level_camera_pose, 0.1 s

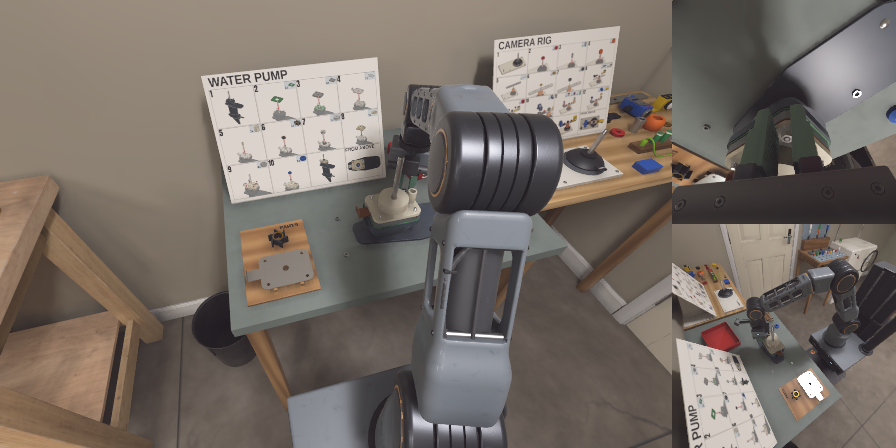R 161 493 561, -2 100 -2, 97 2 -25, 15. Base. Head -14 49. Camera 590, 0 75 66, 100 0 0
R540623390498600498597502475015 B500500500 E500500

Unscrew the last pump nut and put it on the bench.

R541623390498600497585501447024
